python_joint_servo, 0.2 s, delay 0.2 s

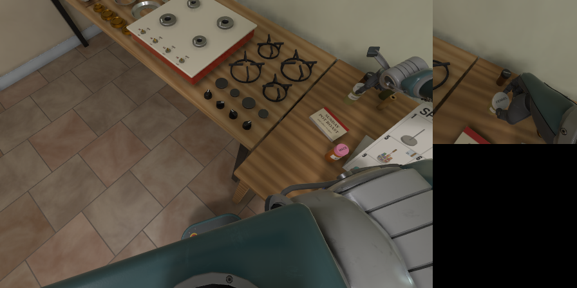R joints -10 80 -16 69 -128 33 -103, 423 -697 130, 20 7 -98, 40 -92 2, 22, tips 15 21 124, 16 71 125, 7 44 63, -10 41 57, -21 41 51. Torso joints 813. Base. Head -17 66. Camera 109 -26 731, 39 -12 -91, -30 -95 0
arm.servo_j([-0.178, 1.401, -0.275, 1.212, -2.236, 0.571, -1.793])
arm.gripper.move(0.022)
arm.move_thumb(0.015, 0.021, 0.124)
arm.move_index(0.016, 0.071, 0.125)
arm.move_middle(0.007, 0.044, 0.063)
arm.move_ring(-0.010, 0.041, 0.057)
arm.move_little(-0.021, 0.041, 0.051)
torso.move(0.813)
base.move(0.000, 0.000, 0.000)
head.move(-0.302, 1.149)

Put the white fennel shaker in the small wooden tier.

arm.servo_j([-0.159, 1.774, -0.713, 1.559, -2.543, 0.238, -1.242])
arm.gripper.move(0.007)
arm.move_thumb(0.016, 0.040, 0.120)
arm.move_index(0.017, 0.054, 0.121)
arm.move_middle(0.007, 0.045, 0.062)
arm.move_ring(-0.011, 0.042, 0.056)
head.move(-0.299, 1.149)
